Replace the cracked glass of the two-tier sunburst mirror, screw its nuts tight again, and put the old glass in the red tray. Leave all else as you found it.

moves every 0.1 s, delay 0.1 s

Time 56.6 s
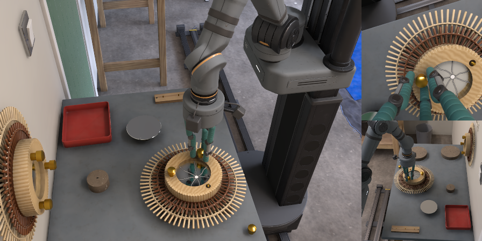C544 R516698421501600500548500413028e540578450

R500500500500561501500
R501499500500560500500
R500500500500559500500
R500500500500560500500
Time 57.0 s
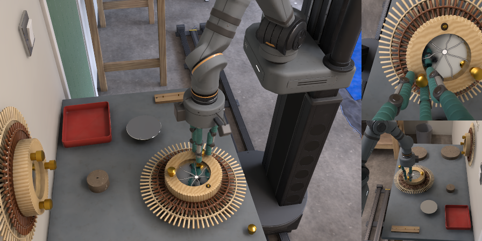C544 R516697421500600500462500408028e542579449

R500500500500560500500
R500500500500561500500
R500500500500560500500
R500500500500559500500
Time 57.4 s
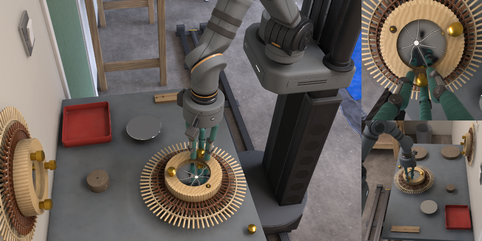C544 R516698421500600499404500473028e544580449

R500500500501559500500
R500500500501556500486
R500500500500536500500
hold
